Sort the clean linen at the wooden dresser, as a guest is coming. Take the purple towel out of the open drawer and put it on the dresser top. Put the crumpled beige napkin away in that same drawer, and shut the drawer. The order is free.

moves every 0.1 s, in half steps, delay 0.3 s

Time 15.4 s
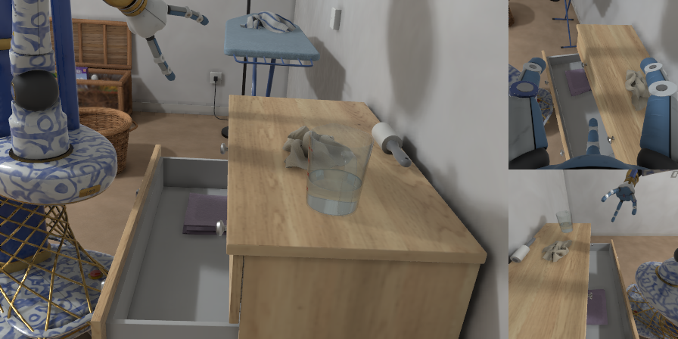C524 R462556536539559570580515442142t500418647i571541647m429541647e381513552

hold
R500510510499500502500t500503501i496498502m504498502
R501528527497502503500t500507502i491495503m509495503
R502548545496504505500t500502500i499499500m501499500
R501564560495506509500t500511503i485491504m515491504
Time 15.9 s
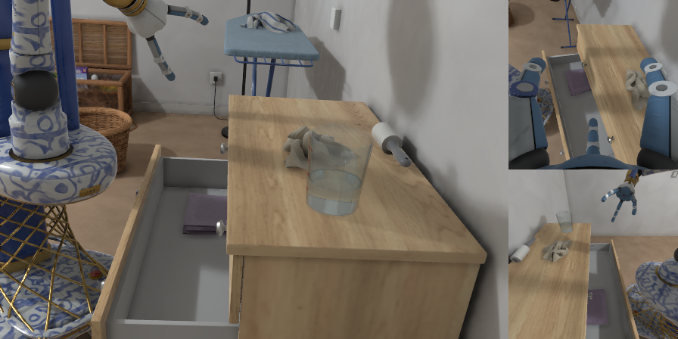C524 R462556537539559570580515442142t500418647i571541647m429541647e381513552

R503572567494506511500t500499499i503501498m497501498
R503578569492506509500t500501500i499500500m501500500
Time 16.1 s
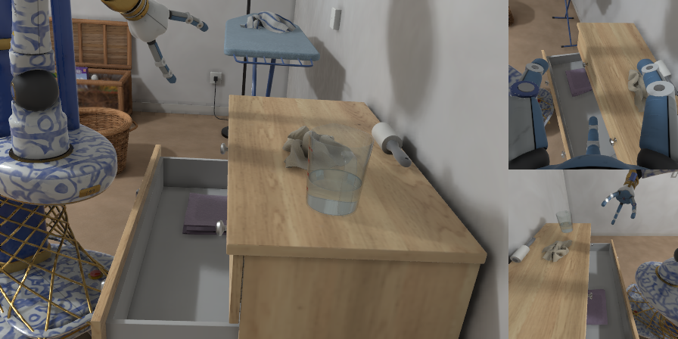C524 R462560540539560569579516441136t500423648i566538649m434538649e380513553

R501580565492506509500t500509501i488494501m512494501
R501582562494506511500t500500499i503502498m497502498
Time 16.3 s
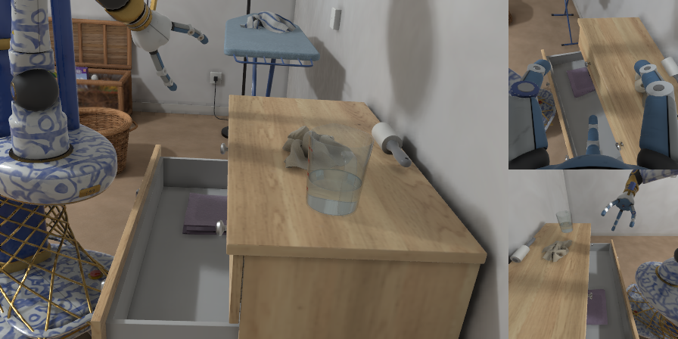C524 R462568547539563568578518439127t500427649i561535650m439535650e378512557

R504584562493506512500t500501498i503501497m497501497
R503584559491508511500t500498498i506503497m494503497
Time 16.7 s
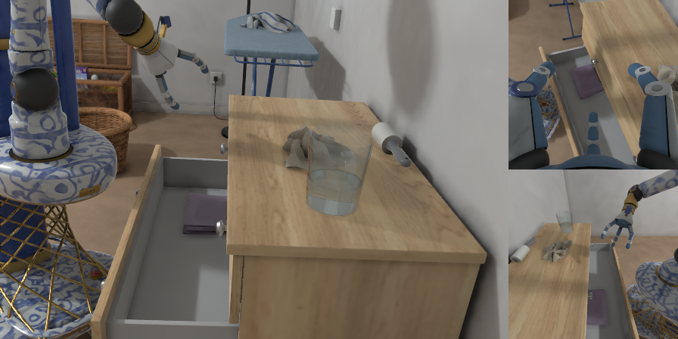C524 R462586561536569563573520435122t500429649i559534649m441534649e376512562

R504590549493506512500t500502499i499499499m501499499
R505592548491508511500t500500499i502501498m498501498
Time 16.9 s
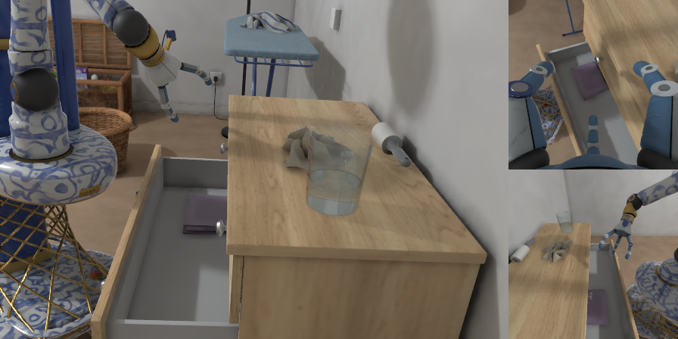C524 R463596568535572560571521433127t500429647i562536647m438536647e376512563

R505592545492508509500t500502500i498499499m502499499
R504594542492508509500t500503501i496498501m504498501
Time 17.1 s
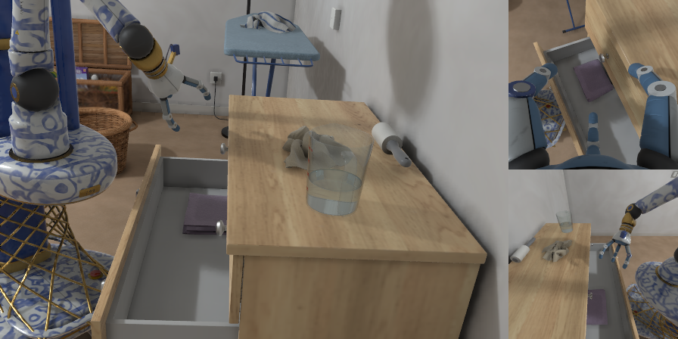C524 R463605574533575557569523431118t500433647i558533648m442533648e378512562

R504594539492506509500t500514501i482490501m518490501
R504596537494506511500t500501500i499499500m501499500
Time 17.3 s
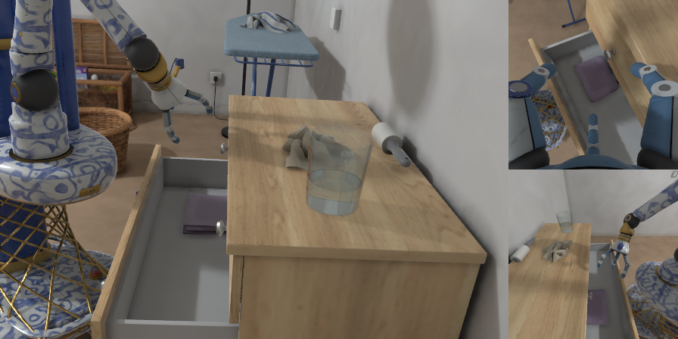C524 R463616579532578554566523428119t500433647i559534647m441534647e382512560

R505596532493508512500t500500499i500500499m500500499
R505596529491508511500t500500499i497498499m503498499
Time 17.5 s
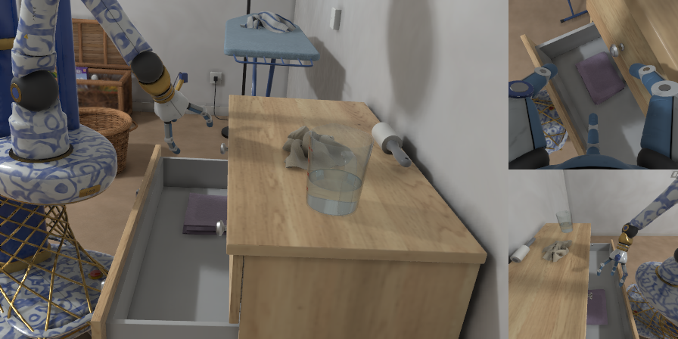C524 R463626583530580551563524426114t500435647i556532647m444532647e389514556

R503582525494506508500t500510500i485492499m515492499
R503562518495504506500t500501500i499500500m501500500
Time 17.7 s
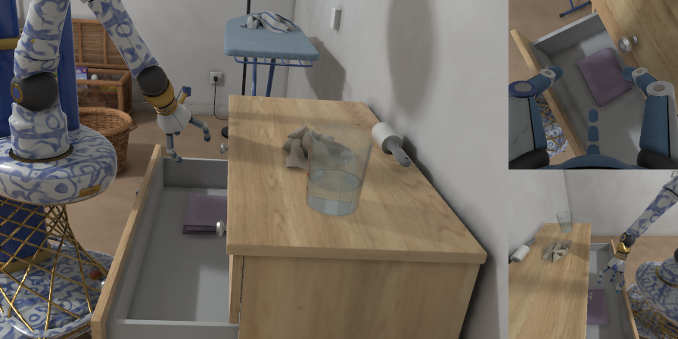C524 R464637587528583549560525424101t500440648i550529648m450529648e397517552

R502534510t500497500i507504500m493504500
R502512504
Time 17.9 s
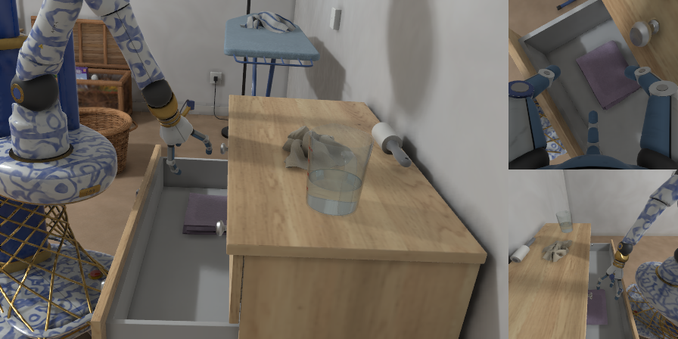C524 R464647590525585546558525422100t500440647i549528647m451528647e407522549

R500500500500502500500
R500498500i502501499m498501499
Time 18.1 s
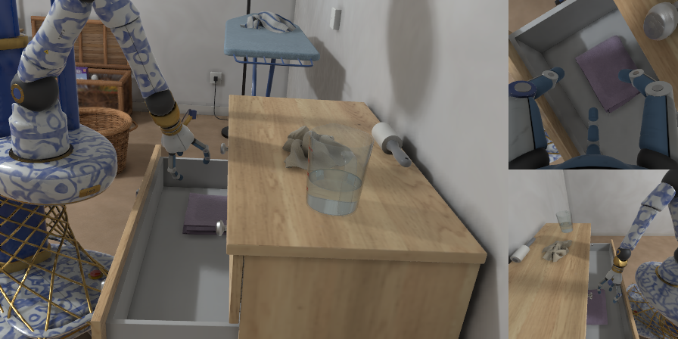C524 R464653592524587544556525421092t500443647i545526647m455526647e414526545

hold
R500512500494500501500
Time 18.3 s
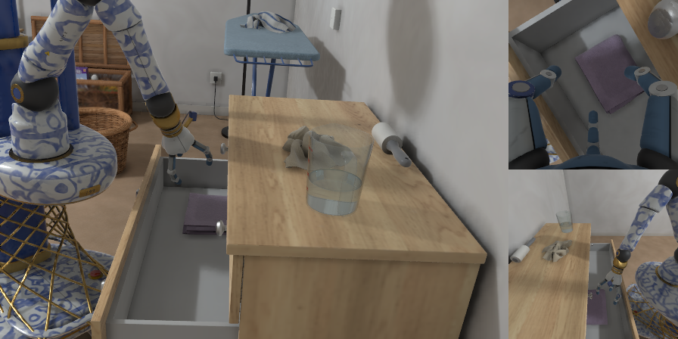C524 R464654592524587544556525421104t500439647i552530647m448530647e416528544

R502530501487500503500
R502550504480500509500
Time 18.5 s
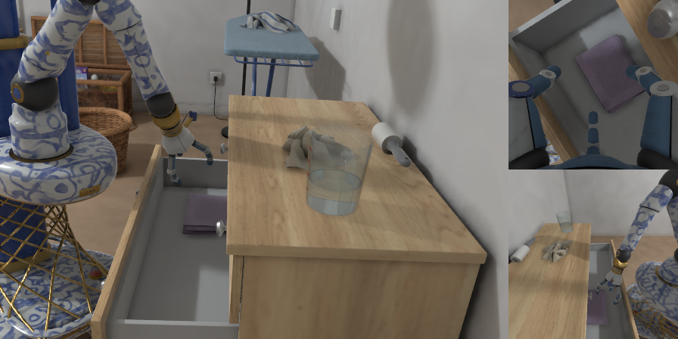C524 R464654592524587544555525420106t500439647i553530647m447531647e415528544

R503568505473502511500
R504578508467502512500
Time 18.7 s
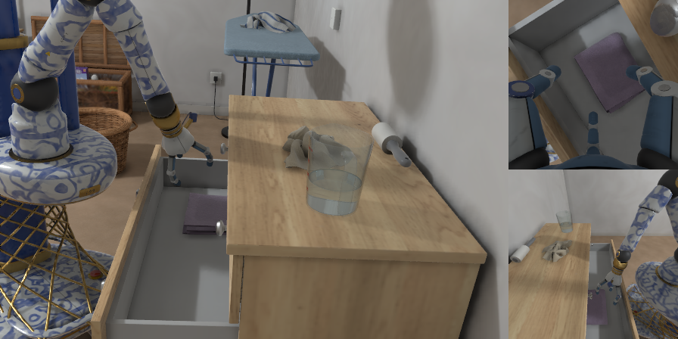C524 R464656592524588541555522420106t500439647i553531646m447531646e416528544

R502580504466502514500
R502578507464502512500
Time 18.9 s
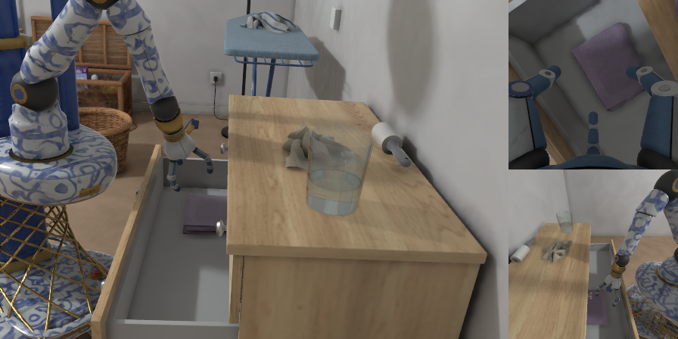C524 R464662592520592534555518418106t500439647i553531646m447531646e421530549

R503574505467504509500
R502562504475502506500
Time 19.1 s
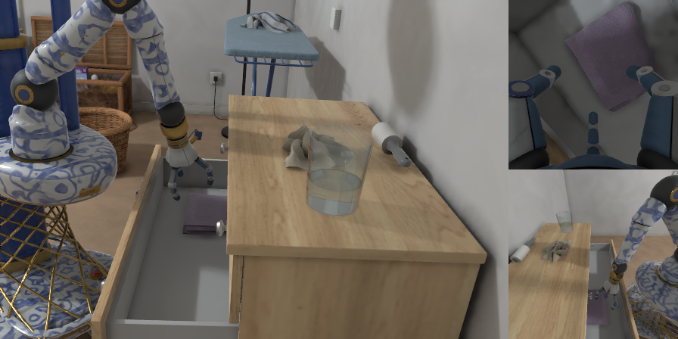C524 R465671592516596522553511416106t500439647i553531646m447531646e427533561

R502548501485500503500
R500540500493500502500
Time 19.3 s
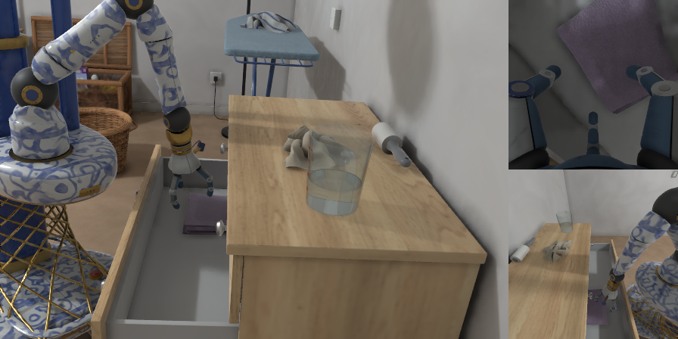C524 R465680592512599510552502415106t500439647i553531646m447531646e431539579

R500534500
R500524500
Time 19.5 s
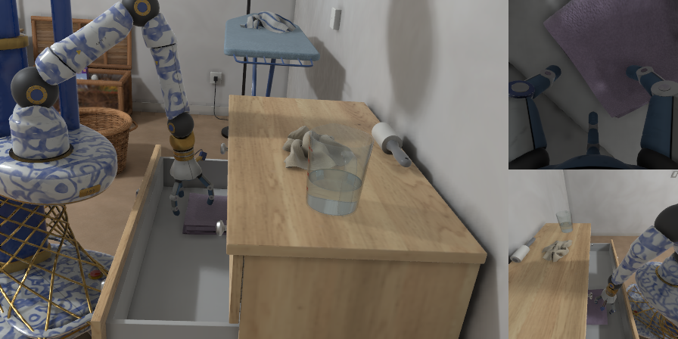C524 R465686592510599502552497415106t500439647i553531646m447531646e432545592

R500510500
hold
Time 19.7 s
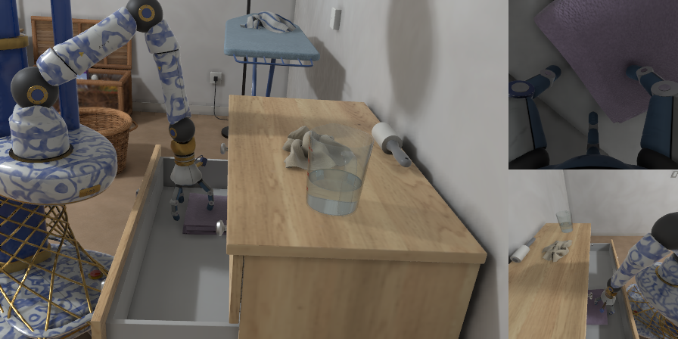C524 R465690592509600501552496415106t500439647i553531646m447531646e434549595

hold
R504504501t500501500i498499501m501499501
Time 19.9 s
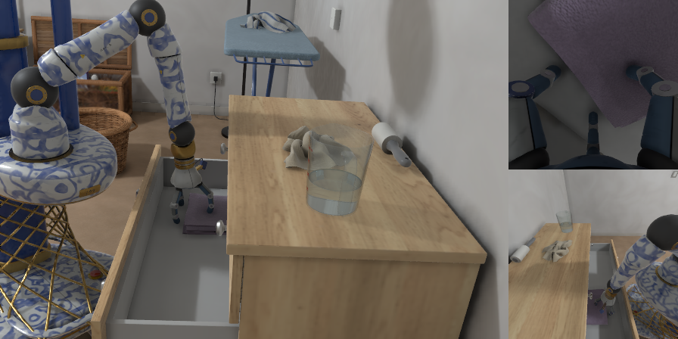C524 R465692592510600500552495415106t500439647i553531646m447531646e436551594

R510506500t500507500i491495501m508495501
R511506499500500500500t500519499i477486499m524487499
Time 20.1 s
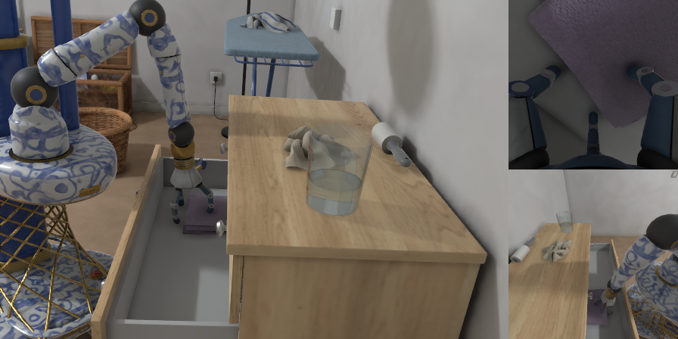C524 R465692592510599500552495415106t500439647i553531646m447531646e436551593

R508506499t500523498i473484497m530484497
R506506502t500529494i462478489m538479489
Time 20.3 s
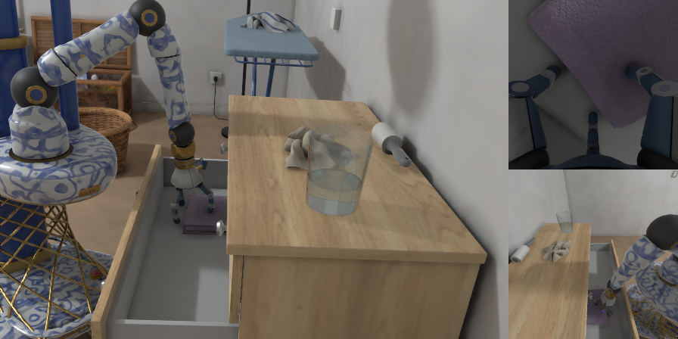C524 R466692592510599500552495415104t500440647i551530646m446530647e436551594

R504506501502500501500t500527492i464479487m530483488
R503506500t500519495i475486492m517491494
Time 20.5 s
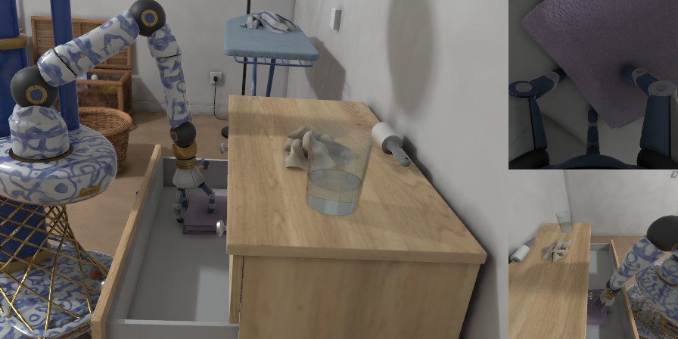C524 R467692592511599500552494415081t500452647i544525646m459523647e436552594

R504504498t500508499i490495498m504498500
R506502499500500500500t500496503i501501503m496505504
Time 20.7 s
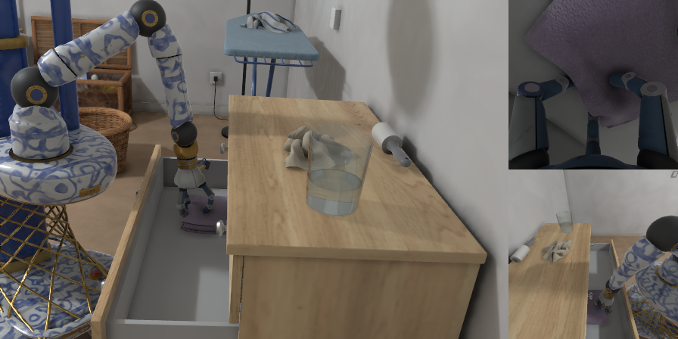C524 R468692593512599500552494415039t500469643i526515643m480511641e436552594

R506502499t500492504i507505505m492507505
R507504501t500483504i517510506m482513506
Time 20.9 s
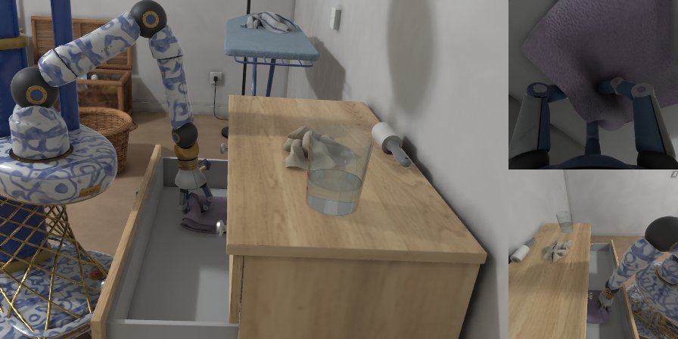C524 R469693592512599500552494415019t500480641i516508639m486506639e437552594

R507504501501500498500t500491504i513508506m489509505
R508504499t500487503i519511506m485511504
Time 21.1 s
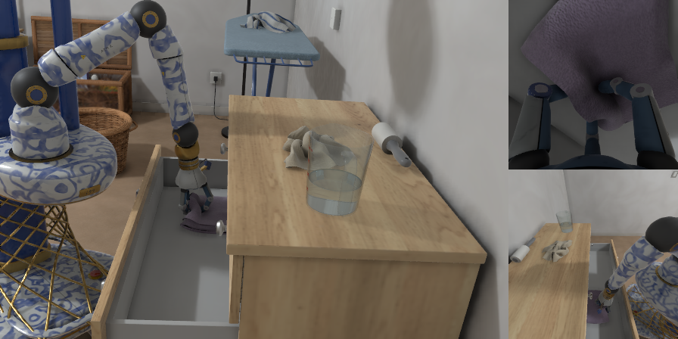C524 R469692592512599500552494415023t500477642i516509640m484507641e437552594

R508506499500500497500t500491502i517510505
R508506499t500488501i521512504m484511503
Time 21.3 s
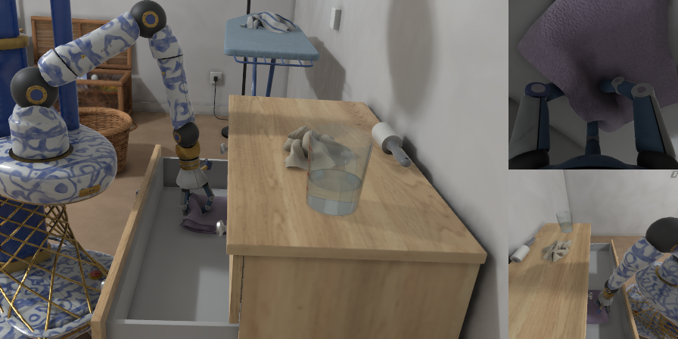C524 R470692593513599500552494415037t500469645i519511642m477512644e436553595

R508508499500500497500t500491501i517510504m487510503
R508508499501500496500i515508503m487510503
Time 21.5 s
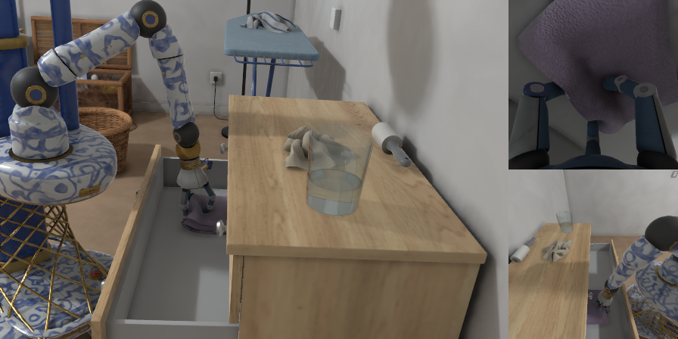C524 R471692593514599501551493415044t500467646i524514644m474514645e437552594

R508506499501500496500t500499501i505502502m495505503
R510508498501500493500t500503501i498498501m499502502
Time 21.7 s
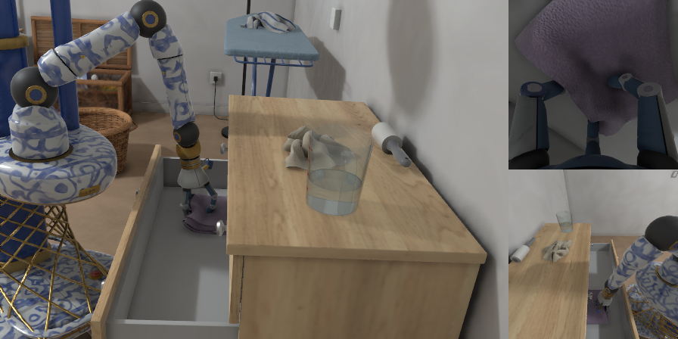C524 R471692593515599500551493415053t500463646i530518646m471515645e437552593

R510508498500500490500i496497500m503501502
R510508498500500490500t500505500i495497500m503500502
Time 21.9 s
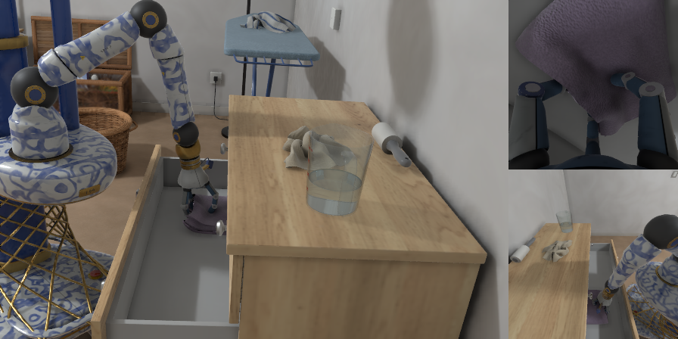C524 R472692593516599500551492414058t500462646i534520647m470515645e437552592

R511506499500500490500t500505500i495498500m503501502e524512429
R511506499500500487500t500505500i495498500m503500501e522516428
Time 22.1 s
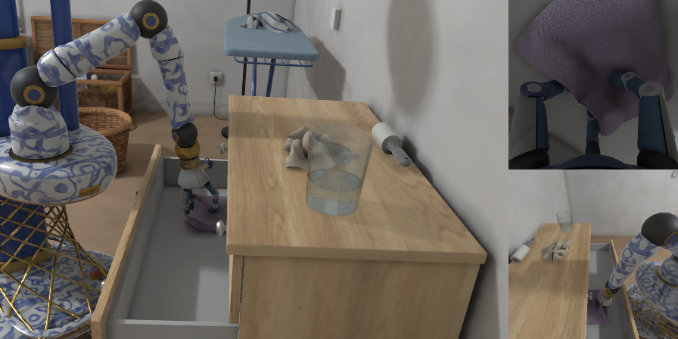C524 R473692593519598500551490414055t500464647i532518647m470515645e438552589

R511506499501500486500t500505500i495498500m503500501
R508506499501500486500t500505500i495498500m503500501
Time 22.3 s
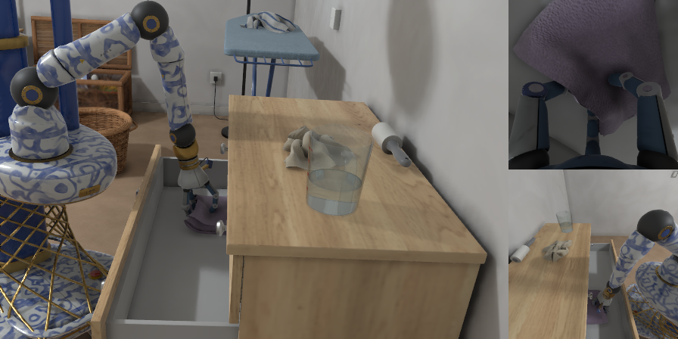C524 R473692592522597500551488414050t500466647i530517647m473514645e440552583

R510506498501500483500t500505500i495497499
R508506499501498480500t500504500i494497499m502500501
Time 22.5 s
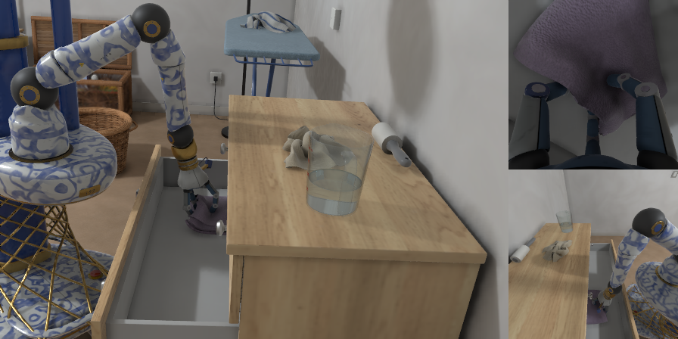C524 R474691592527596500550486414044t500469647i528516647m475513645e442552577

R510506500501498480500t500504500m502499501
R507506498499500482500t500504501i495497500
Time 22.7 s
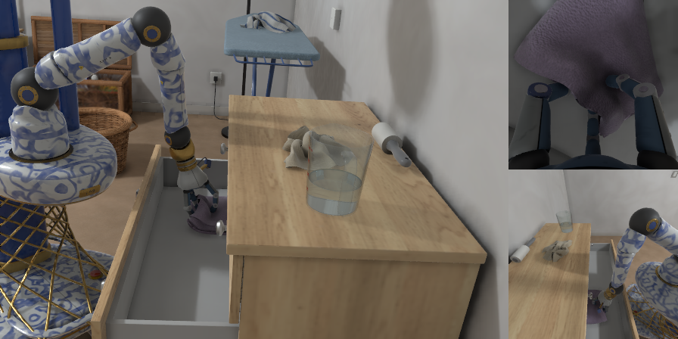C524 R475691592532595500549484414039t500472646i526515647m477512645e443553572

R507506498501500483500t500503501i496497500m502499502
Rt500504501i495497500
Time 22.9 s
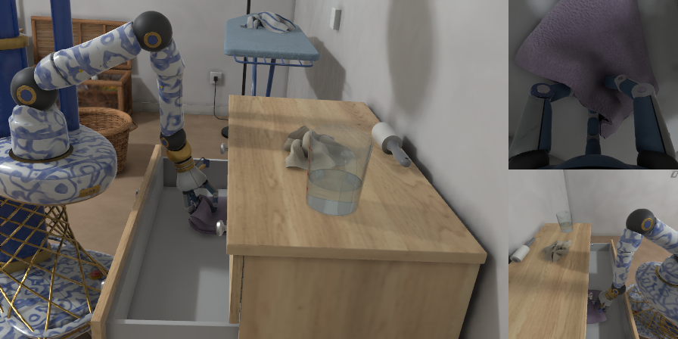C524 R476691593538592501548480415034t500475646i523513647m479512645e444555567

R504504498t500504500i494497499m502499501
R503502500t500505500i494497499m503498501
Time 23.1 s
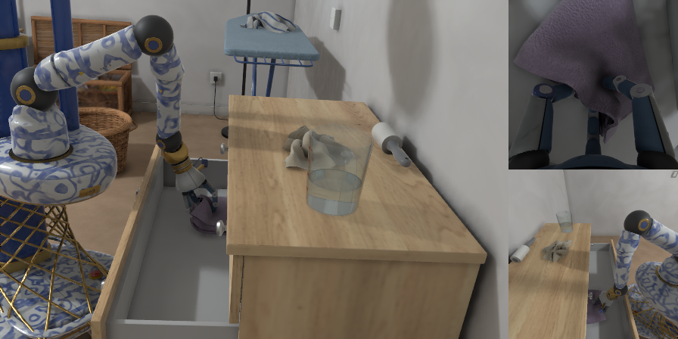C524 R477691593544590501547477415030t500478646i522513647m481511645e445558565

R500498500501500498500t500505500
R488484498504500498500t500505500i494496500m503497501
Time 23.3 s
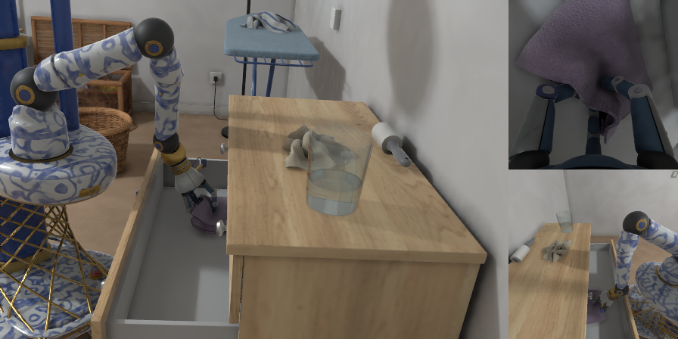C524 R477691593546589501547477415026t500480647i520512647m483511646e446559563

R474468497507498498500t500506500m504496500
R458446497511496496500t500506499i494496499m505496499
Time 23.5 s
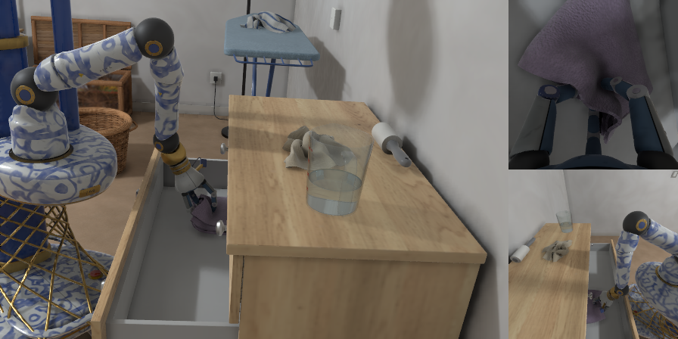C524 R477691593547588501546477415023t500482647i518511647m484510646e446559563

R448430497514496496500t500507499i493495498m506496499
R451420497514498499500t500508499i492495498m507497499
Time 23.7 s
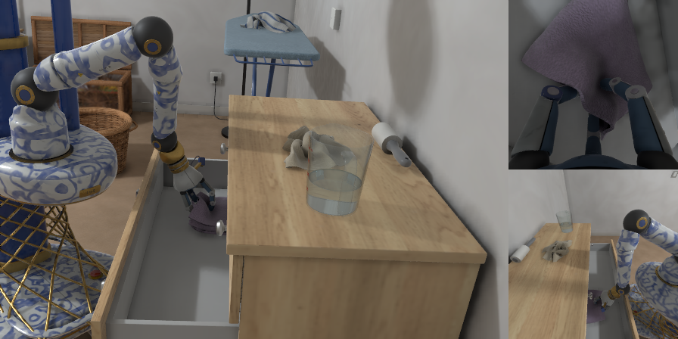C524 R475689593547588503546478414019t500484647i516510648m484509647e445558562

R460414496510498503500t500502499m507496499
R471408497502498510500t500510495i488492494m512493494
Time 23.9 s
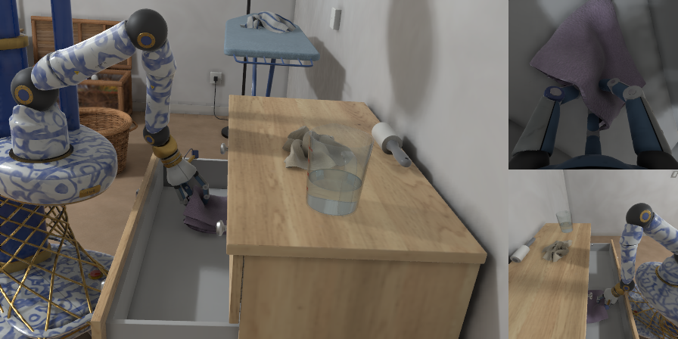C524 R471682592549587508547481414016t500486648i515509648m486508648e443553558

R477406500497498516500t500524486i472483480m528484480
R485414503499500514500t500535477i461477465m539478465
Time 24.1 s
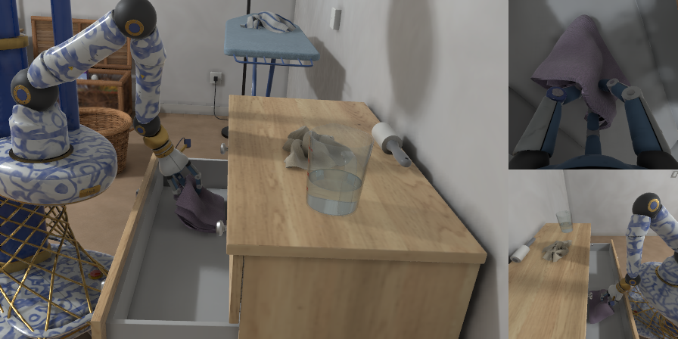C524 R465673592549586512548485413014t500487649i514509649m486508649e437546553

R489430504500500510500t500536474i459476460m540477460
R495458503m540477461
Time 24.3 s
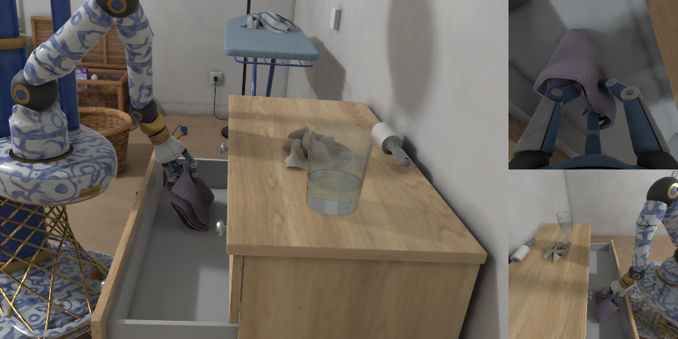C524 R463663592545588512549487414012t500487648i513508649m487507648e427535554

hold
hold
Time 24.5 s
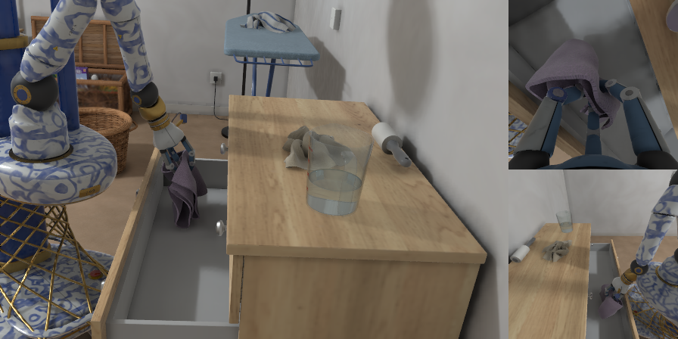C524 R461655592541591512550489414009t500490647i512508648m489507647e415525560

hold
hold
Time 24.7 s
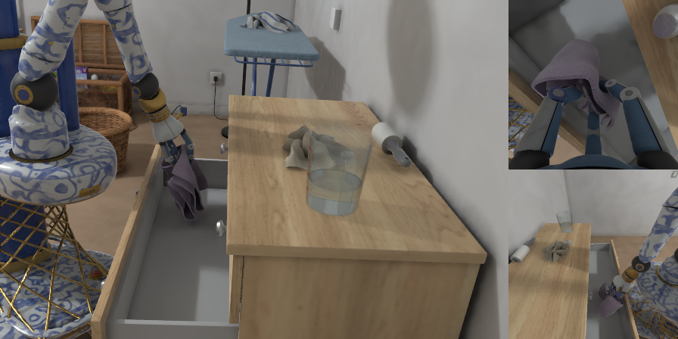C524 R460651592540591512550489414009t500490647i512507648m489507647e408520564

hold
hold
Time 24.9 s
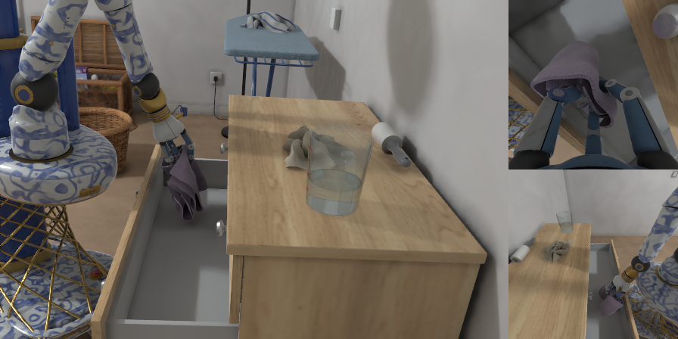C524 R460651592539591512550489414009t500490647i512507648m489507647e407520564

hold
hold
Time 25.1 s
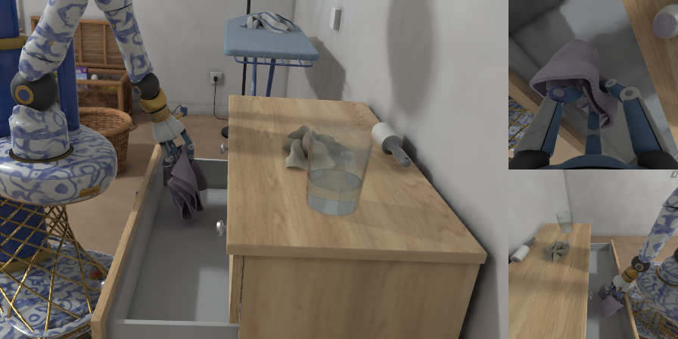C524 R460651592539591512550489414009t500490647i512507648m489507647e407520564

hold
hold
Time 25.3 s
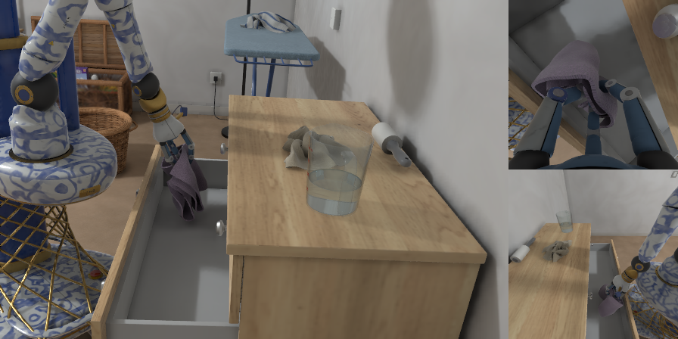C524 R460651592539591512550489414009t500490647i512507648m489507647e407520564

hold
hold
